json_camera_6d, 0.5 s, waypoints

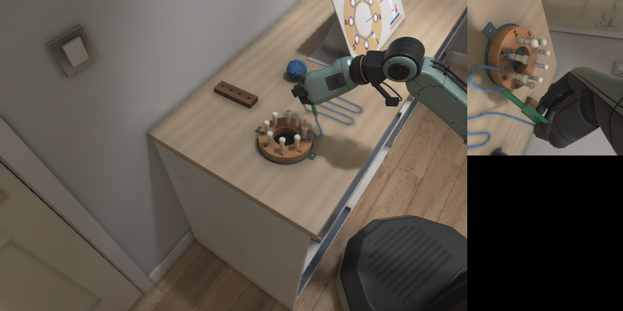R 204 -187 889, -16 -27 95, -90 44 -3, 12, tips 20 41 148, 31 73 149, 9 71 150, -13 51 68. Base. Camera 1539, -9 -61 -79
{"arm": {"position": [0.204, -0.187, 0.889], "rotation": [0.411, 0.855, 0.317, -0.897, 0.441, -0.028], "gripper": 0.012, "thumb": [0.020, 0.041, 0.148], "index": [0.031, 0.073, 0.149], "middle": [0.009, 0.071, 0.150], "ring": [-0.013, 0.051, 0.068]}, "base": [0.000, 0.000, 0.000]}

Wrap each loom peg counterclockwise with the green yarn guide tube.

{"arm": {"position": [0.216, -0.163, 0.865], "rotation": [0.264, 0.792, 0.551, -0.953, 0.302, 0.023], "gripper": 0.000, "thumb": [0.021, 0.058, 0.143], "index": [0.030, 0.065, 0.147], "middle": [0.008, 0.061, 0.146], "ring": [-0.013, 0.051, 0.068]}, "base": [0.000, 0.000, 0.000]}
